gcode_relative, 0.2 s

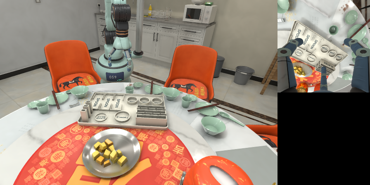R 400 56 243, 0 -1 -100, 11 99 -1, 120, tips 0 -69 147, 59 34 147, -59 34 147. Base. Camera 1200 28 569, -83 12 -54, 13 99 2

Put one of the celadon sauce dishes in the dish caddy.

G91 G1 X4.2 Y49.0 Z-15.6 A0.2 B-0.1 C-3.1 S104.1
M100 (thumb) 0.0 2.8 0.7
M100 (index) -7.2 -3.6 0.7
M100 (middle) 7.2 -3.6 0.7
